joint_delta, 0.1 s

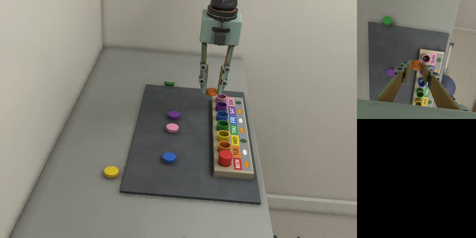R joints 16 36 111 -1 32 41, 723 -199 102, 2 -1 -100, -84 -55 -1, 37. Torso joints 145. Base. Camera 103 904 766, 47 -70 -54, -80 -59 7

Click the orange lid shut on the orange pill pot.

R478476548509488514489 B500500500
